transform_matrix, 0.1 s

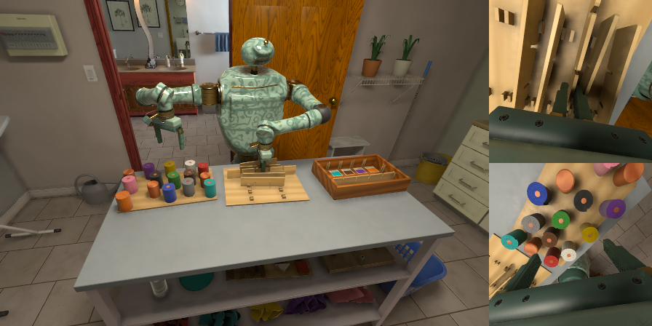R 371 -451 1032, -1 0 -100, -65 -76 1, 110. L 424 -39 870, 0 0 -100, -99 10 0, 11. Base. Camera 1301 -377 1492, -82 23 -53, 25 97 2
right matrix: 0.761 -0.648 -0.013 0.371 -0.648 -0.762 -0.001 -0.451 -0.009 0.009 -1.000 1.032; gripper: 0.110
left matrix: -0.103 -0.995 0.002 0.424 -0.995 0.103 0.001 -0.039 -0.001 -0.002 -1.000 0.870; gripper: 0.011
base: 0.000 0.000 0.000

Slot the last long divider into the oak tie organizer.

right matrix: 0.762 -0.648 -0.013 0.371 -0.648 -0.762 -0.001 -0.451 -0.009 0.009 -1.000 1.032
left matrix: -0.104 -0.995 0.002 0.424 -0.995 0.104 0.000 -0.039 0.000 -0.002 -1.000 0.869
